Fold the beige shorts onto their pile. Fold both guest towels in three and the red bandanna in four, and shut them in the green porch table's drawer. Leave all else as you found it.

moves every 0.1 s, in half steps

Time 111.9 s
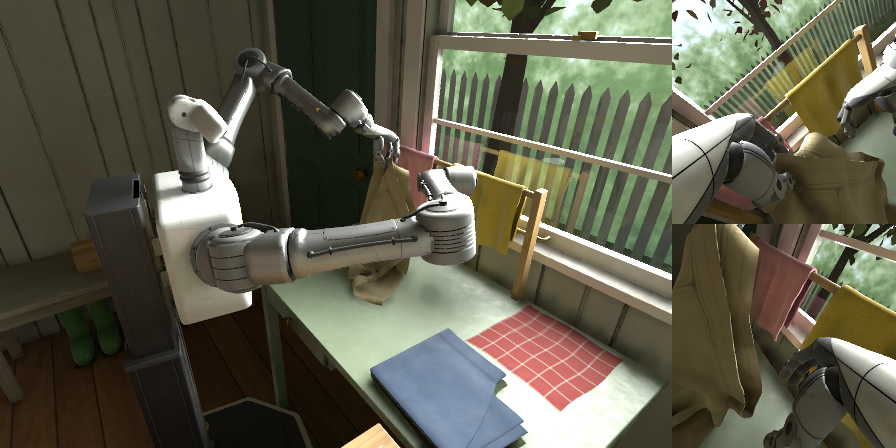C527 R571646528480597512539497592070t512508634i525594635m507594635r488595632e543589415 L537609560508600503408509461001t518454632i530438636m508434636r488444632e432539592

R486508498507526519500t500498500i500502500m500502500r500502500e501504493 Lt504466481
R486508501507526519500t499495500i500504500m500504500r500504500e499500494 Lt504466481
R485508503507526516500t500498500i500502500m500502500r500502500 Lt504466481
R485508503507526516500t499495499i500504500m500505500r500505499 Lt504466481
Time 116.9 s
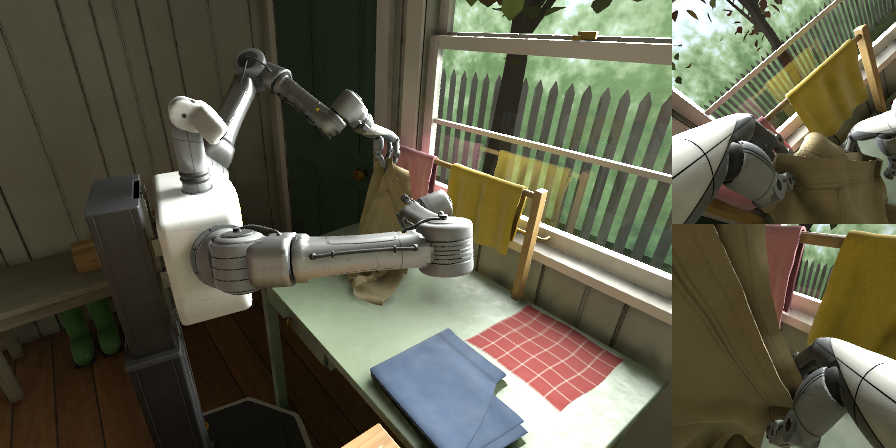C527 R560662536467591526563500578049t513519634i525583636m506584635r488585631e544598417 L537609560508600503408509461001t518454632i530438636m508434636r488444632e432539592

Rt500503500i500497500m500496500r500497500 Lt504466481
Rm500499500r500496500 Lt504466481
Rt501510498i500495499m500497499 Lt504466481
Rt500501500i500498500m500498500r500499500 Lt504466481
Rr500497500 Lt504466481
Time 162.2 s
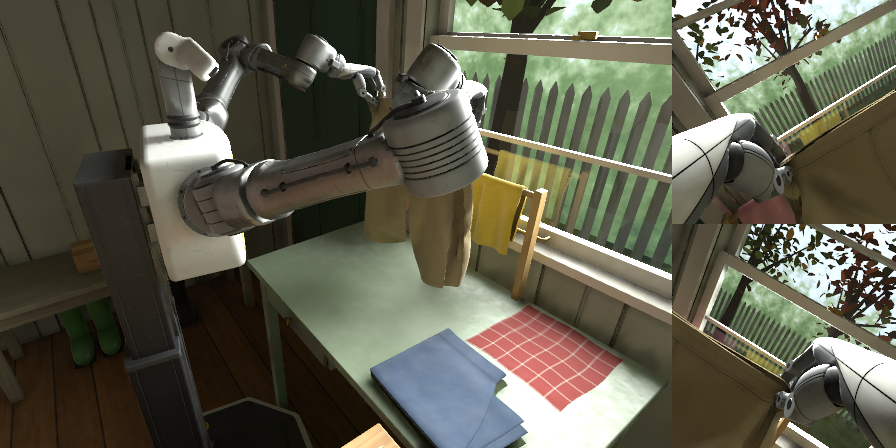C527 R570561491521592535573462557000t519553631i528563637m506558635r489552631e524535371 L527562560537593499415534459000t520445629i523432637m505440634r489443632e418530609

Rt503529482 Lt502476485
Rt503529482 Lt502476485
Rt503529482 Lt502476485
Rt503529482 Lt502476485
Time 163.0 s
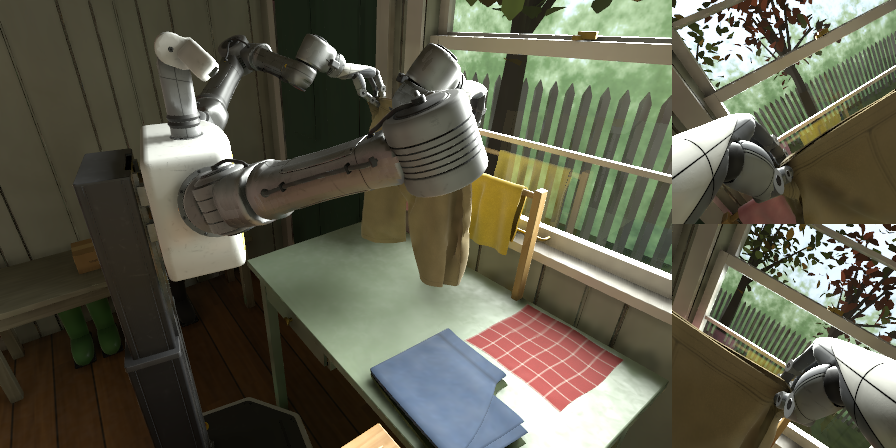C527 R570561491521592535573462557000t519553631i528563637m506558635r489552631e524535371 L527562560537593499415534459000t520445629i523432637m505440634r489443632e418530609

Rt503529482 Lt502476485
Rt503529482 Lt502476485
Rt503529482 Lt502476485
Rt503529482 Lt502476485
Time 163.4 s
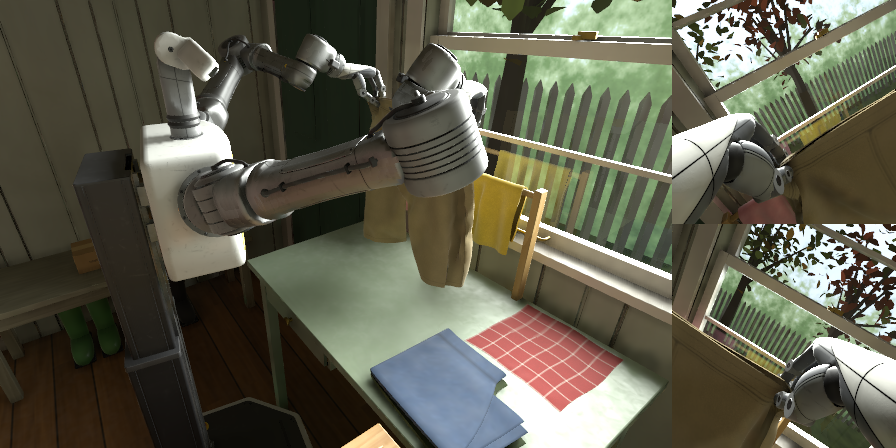C527 R570561491521592535573462557000t519553631i528563637m506558635r489552631e524535371 L527562560537593499415534459000t520445629i523432637m505440634r489443632e418530609

Rt503529482 Lt502476485
Rt503529482 Lt502476485
Rt503529482 Lt502476485
Rt503529482 Lt502476485
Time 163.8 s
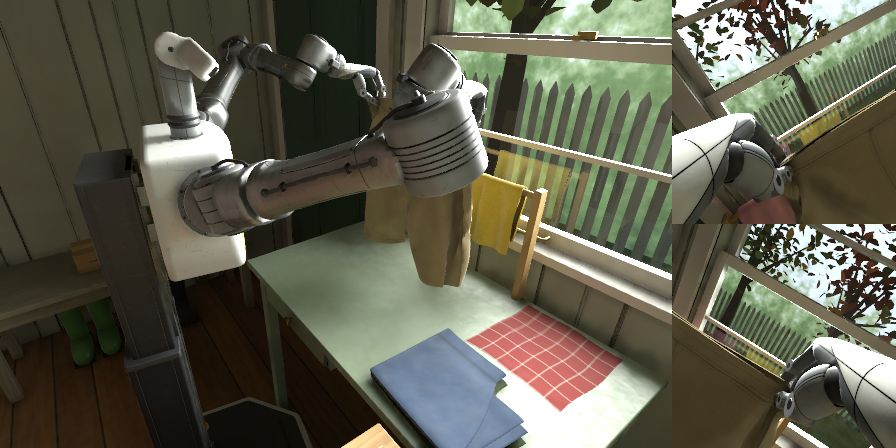C527 R570561491521592535573462557000t519553631i528563637m506558635r489552631e524535371 L527562560537593499415534459000t520445629i523432637m505440634r489443632e418530609

Rt503529482 Lt502476485
Rt503529482 Lt502476485
Rt503529482 Lt502476485
Rt503529482 Lt502476485
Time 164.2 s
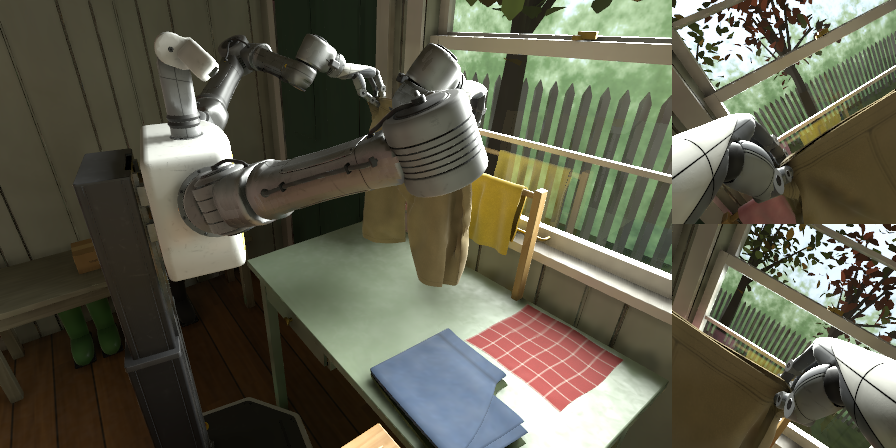C527 R570561491521592535573462557000t519553631i528563637m506558635r489552631e524535371 L527562560537593499415534459000t520445629i523432637m505440634r489443632e418530609

Rt503529482 Lt502476485
Rt503529482 Lt502476485
Rt503529482 Lt502476485
Rt503529482 Lt502476485
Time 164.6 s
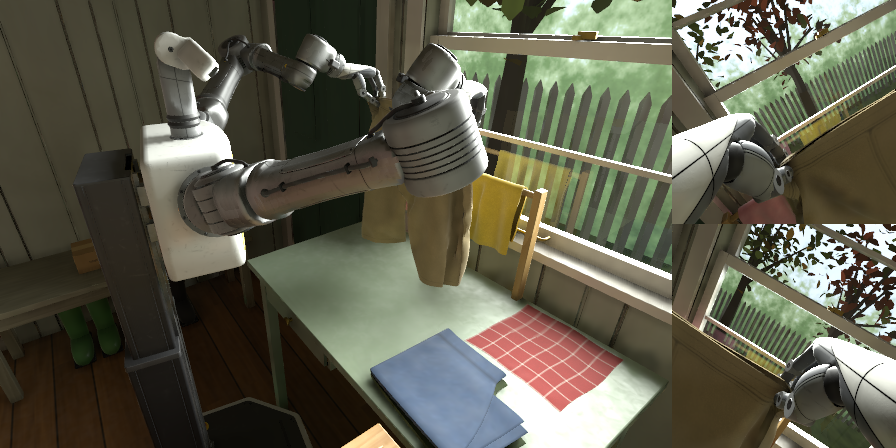C527 R570561491521592535573462557000t519553631i528563637m506558635r489552631e524535371 L527562560537593499415534459000t520445629i523432637m505440634r489443632e418530609

Rt503529482 Lt502476485
Rt503529482 Lt502476485
Rt503529482 Lt502476485
Rt503529482 Lt502476485
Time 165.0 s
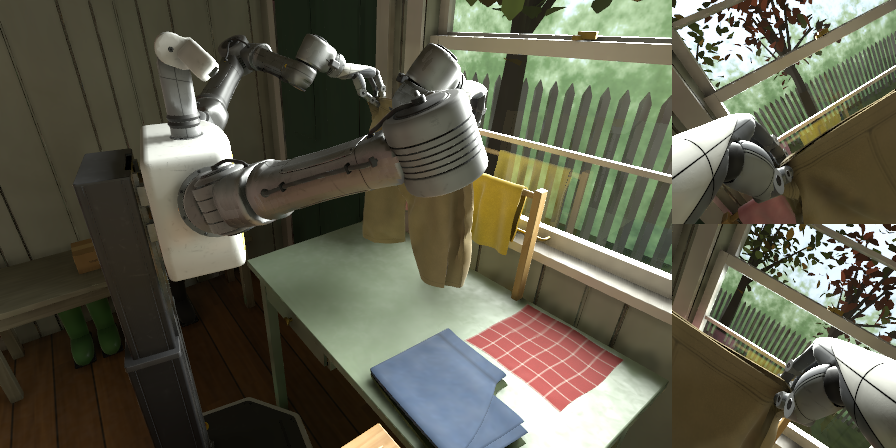C527 R570561491521592535573462557000t519553631i528563637m506558635r489552631e524535371 L527562560537593499415534459000t520445629i523432637m505440634r489443632e418530609

Rt503529482 Lt502476485
Rt503529482 Lt502476485
Rt503529482 Lt502476485
Rt503529482 Lt502476485
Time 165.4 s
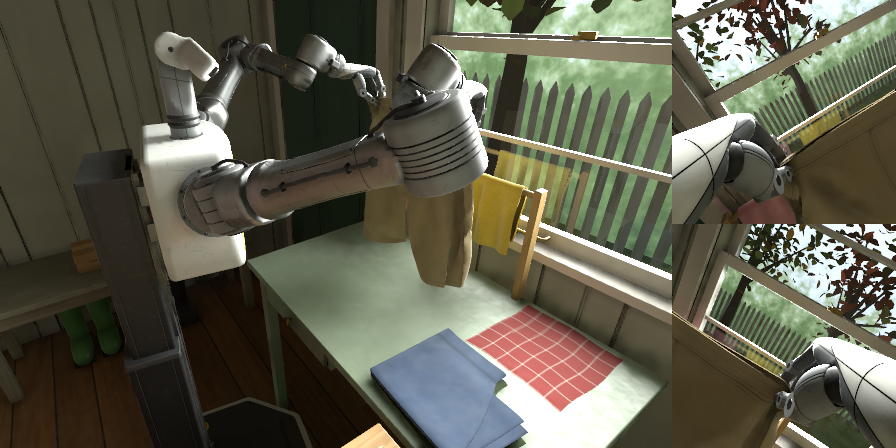C527 R570561491521592535573462557000t519553631i528563637m506558635r489552631e524535371 L527562560537593499415534459000t520445629i523432637m505440634r489443632e418530609

Rt503529482 Lt502476485
Rt503529482 Lt502476485
Rt503529482 Lt502476485
Rt503529482 Lt502476485
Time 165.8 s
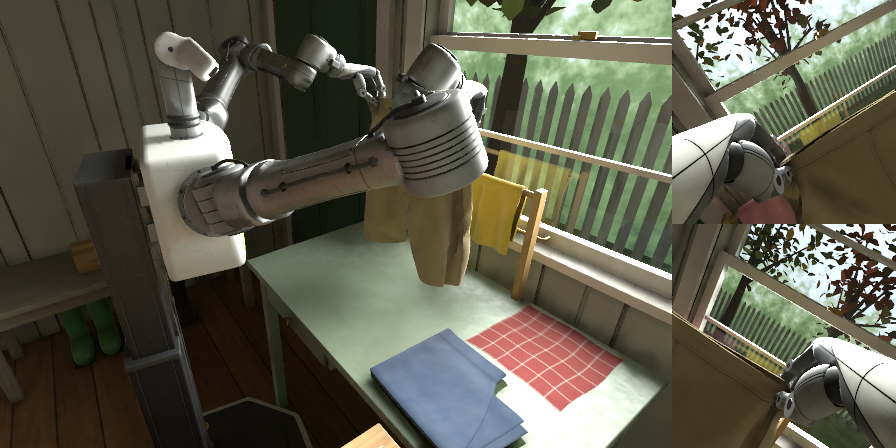C527 R570561491521592535573462557000t519553631i528563637m506558635r489552631e524535371 L527562560537593499415534459000t520445629i523432637m505440634r489443632e418530609

Rt503529482 Lt502476485
Rt503529482 Lt502476485
Rt503529482 Lt502476485
Rt503529482 Lt502476485
Rt503529482 Lt502476485
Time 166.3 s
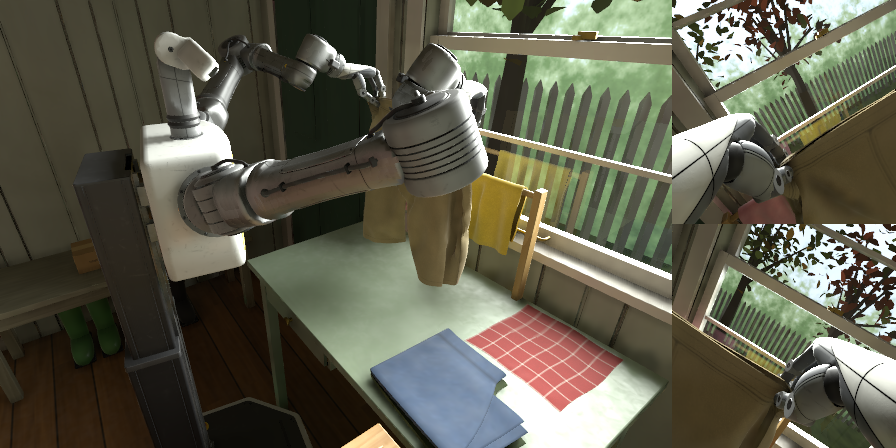C527 R570561491521592535573462557000t519553631i528563637m506558635r489552631e524535371 L527562560537593499415534459000t520445629i523432637m505440634r489443632e418530609

Rt503529482 Lt502476485
Rt503529482 Lt502476485
Rt503529482 Lt502476485
Rt503529482 Lt502476485
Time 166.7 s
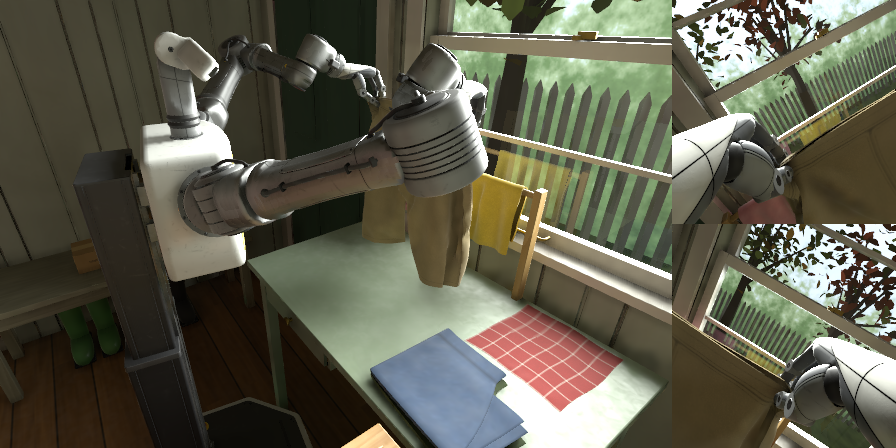C527 R570561491521592535573462557000t519553631i528563637m506558635r489552631e524535371 L527562560537593499415534459000t520445629i523432637m505440634r489443632e418530609

R504498498500502500500t503529482 L499498504500498500500t502476485
R505498504498502499500t503529482 L505498504502498501500t502476485
R506498508497502497500t503529482 L510500503503498503500t502476485
R505498512497502497500t503529482 L512500505t502476485
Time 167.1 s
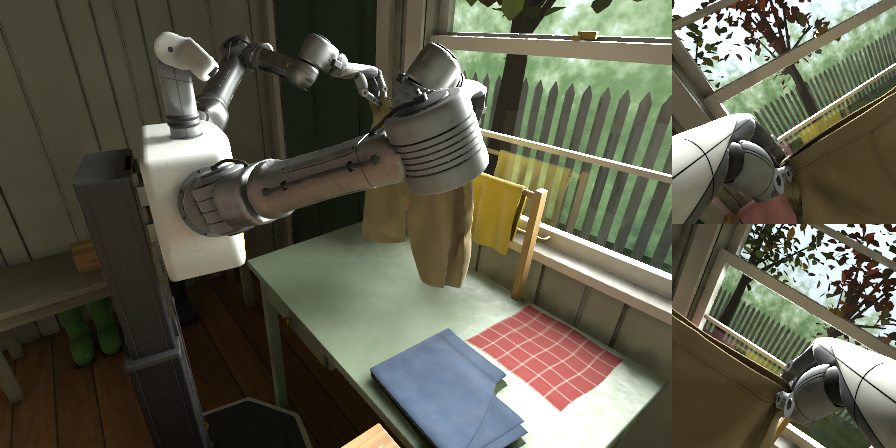C527 R571561493522592533572462557000t519553631i528563637m506558635r489552631e525535373 L529562560536593501415533459000t520445629i522433637m505440634r489443632e420529609

R507504519497502500500t503529482 L514504512503500500500t502476485e510500498
R511508527497500500500t503529482 L513510522t502475485
R513512534t503529482 L514514530503500500500t502475485
R515516538t503530482 L517518535t502476485
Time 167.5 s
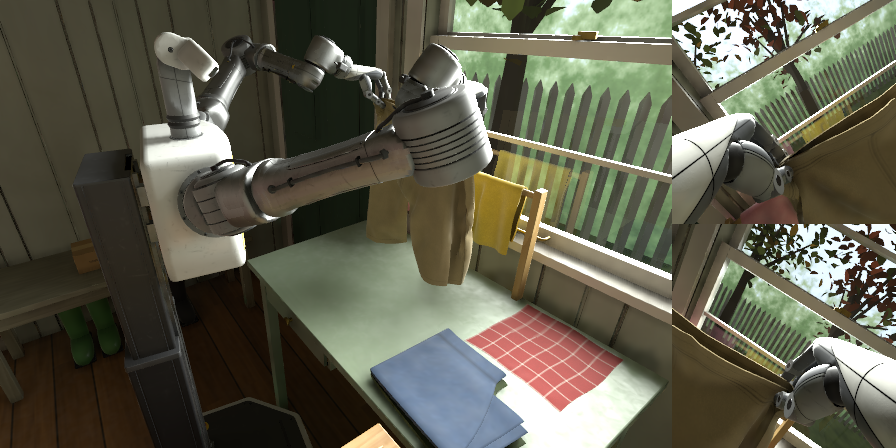C527 R574563498522592531572463558000t519552631i528563637m506558635r489552631e528535380 L532564564536593503415534460000t520445629i522432637m505440634r489443632e421530609

R516520540500500500500t503530482 L519522537500502500500t502476485
R518522538499500502500t503530482 L519522539502502501500t502476485
R518524538t503530482 L516524540t502476485
R518524538498500499500t503530482e521510546 L515524538503500500500t502476485
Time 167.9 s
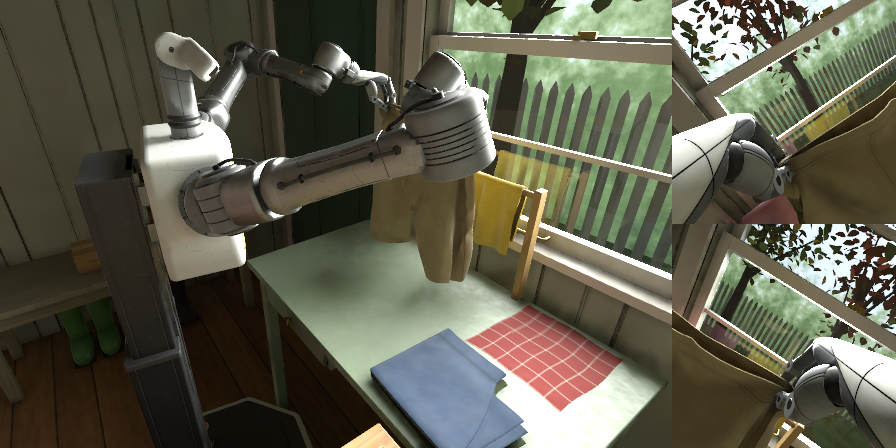C527 R578569507521593530573465559000t519553631i528563637m506559635r489552631e533538388 L537569573535594503414533461000t520445629i522433637m505440634r489443632e421534611

R515526536t503530482e520512545 L513526537503502500500t502476485
R514526533t503530482e518516541 L512526536t502476485
R511528527500500500500t503530482 L508530530503502500500t502476485
R506528521499500502500t503530482 L505528525t502476485
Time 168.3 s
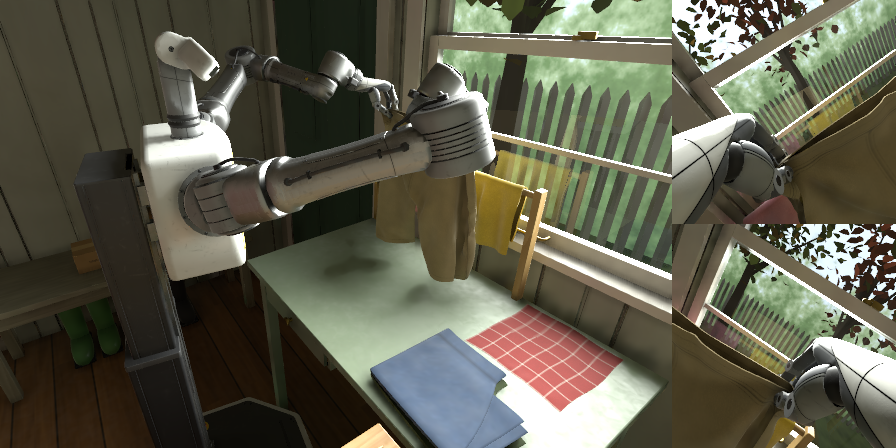C527 R582575515521593529573465559000t519553631i528563637m506559635r489552631e536540396 L540576581534594504413533463000t520445629i522432637m505440634r489443632e421538613

R494534508497500503500t503530482 L492534509500502503500t502476485
R478540495495500503500t503530482 L478540495499504507500t502476485
R466546485493500505500t503530482 L466544485499504507500t502476485e491508505
R460548479493500505500t503530482 L459546481499504507500t502476485
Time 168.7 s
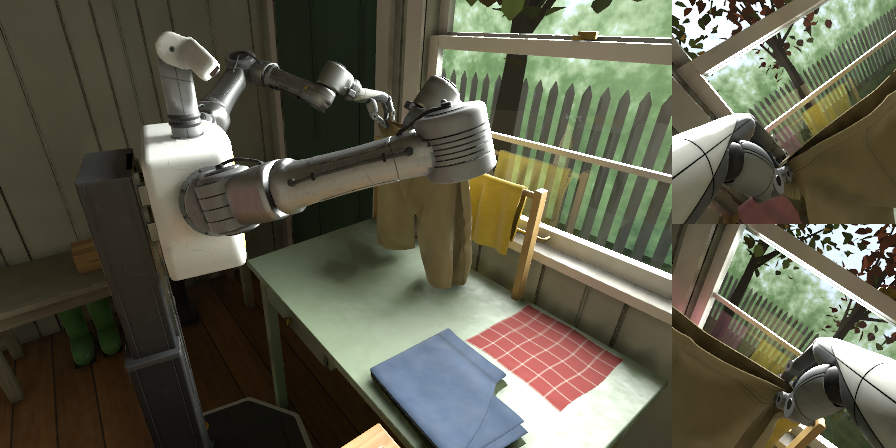C527 R579584516519595525574470560000t519553631i528563637m506559635r489552631e538543398 L536585582531595504411530465000t520445629i522432637m505440634r489443632e419541614

R454552477493500505500t503530482 L454552477499504510500t502476485
R454554477492498506500t503530482 L454554477499504510500t502476485
R457558477492498506500t503530482e502514494 L455556476499504510500t502476485
R460558477492500506500t503530482 L458558475498504512500t502476485
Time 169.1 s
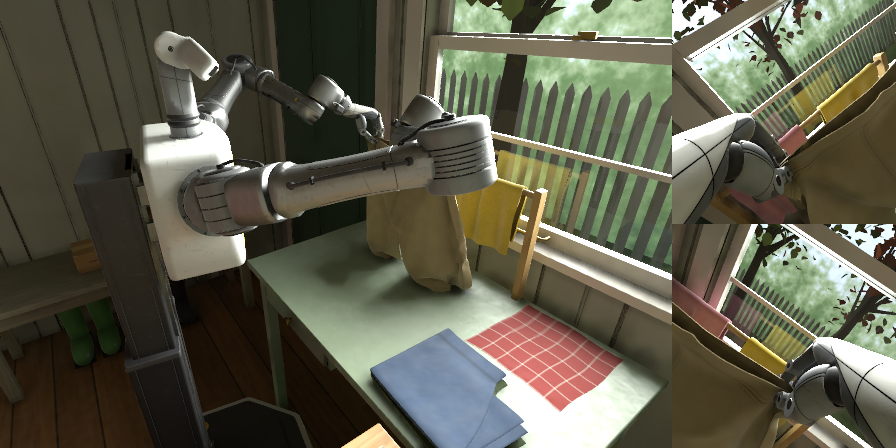C527 R569596511515597520574475562000t519553631i528563637m506559635r489552631e538547395 L527597577524597503408524468000t520445629i522433637m505440634r489443632e415544616

R461560475493500505500t503530482 L461560475499504507500t502476485
R464564478496500502500t503530482 L465562476502504504500t502476485
R467566477497500500500t503530482 L467568477502504504500t502476485e504526508
R467570477497500500500t503530482 L467570477500504503500t502476485
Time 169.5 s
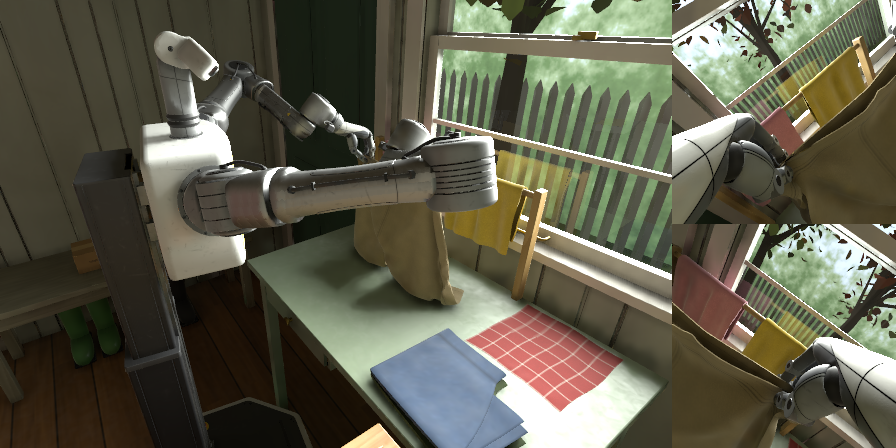C527 R562609507514598517575479563000t519553631i528563637m506559635r489552631e539554392 L520609573521598503407521470000t520445629i522433637m505440634r489443632e415549617

R467570477497498500500t503530482e505544497 L467570477500504503500t502476485
R465572479497498500500t503530482e505544497 L467570477500504503500t502476485
R468572479497500500500t503530482e505546497 L467572477502504501500t502476485
R467574477497500500500t503530482 L465574479503504503500t502476485
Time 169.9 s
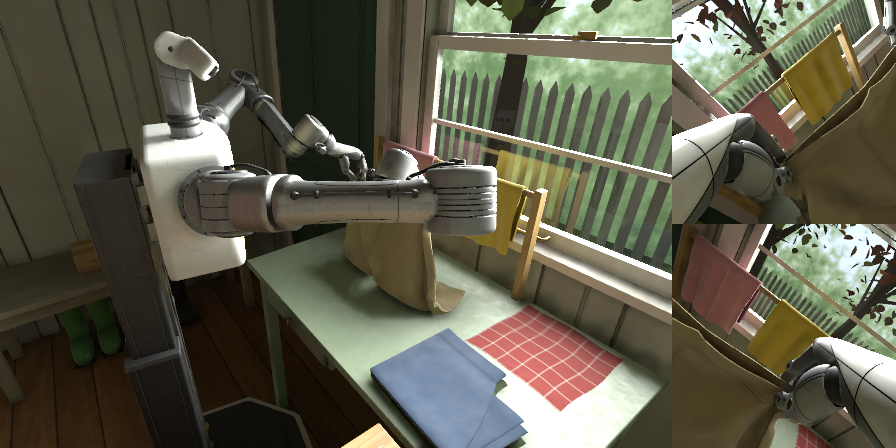C527 R555626502514598515575480564000t519553631i528563637m506559635r489552631e540564391 L512627568519598503406519473000t520445629i522432637m505440634r489443632e416558619

R468574479497500500500t503530482 L467572477502504504500t502476485
R467574477497500500500t503530482 L467574477500504503500t502476485
R467574477497500500500t503530482e502550501 L465574479502504501500t502476485
R464574478497500500500t503530482e500552500 L464572478502504501500t502476485e512552502
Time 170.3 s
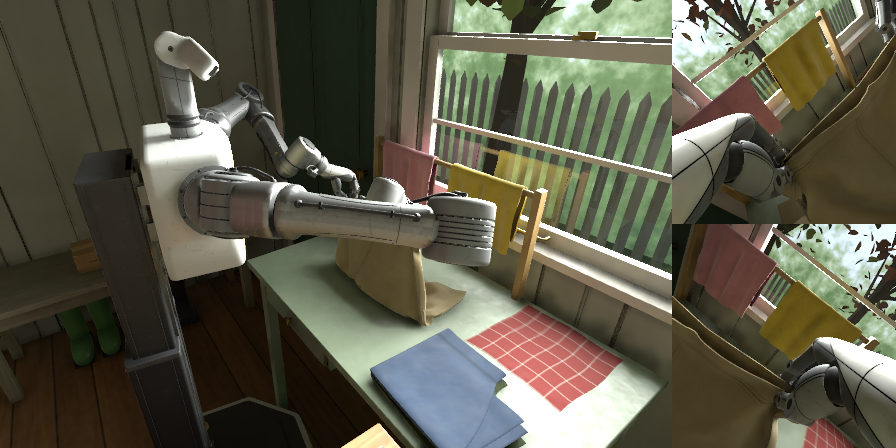C527 R548643497514598513575481564000t519553631i528563637m506559635r489552631e541576390 L505643563517598504404518476000t520445629i522432637m505440634r489443632e418569620

R459576474501500496500t503530482e494568492 L459576474503504497500t502476485e508562499
R455580470506500492500t503530482 L455580470502502491500t502476485e501578498
R450584466508500491500t503530482 L449584468502500488500t502476485e495590496
R449588465508500491500t503530482 L446588468503500487500t502476485e492596491
